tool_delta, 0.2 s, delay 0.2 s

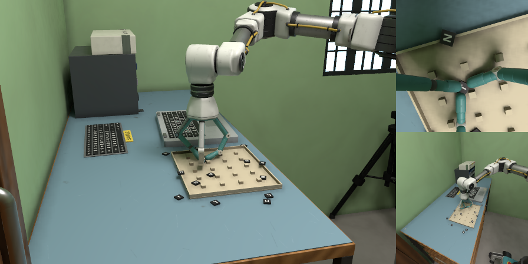R 11 430 948, 0 100 0, 84 0 -54, 12, tips 0 -8 165, 14 7 168, -13 5 167. Base. Camera 415, 0 33 95, 100 0 0

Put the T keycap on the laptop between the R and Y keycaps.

R502499488500500500488t500501500i494497497m506498497 B500500500
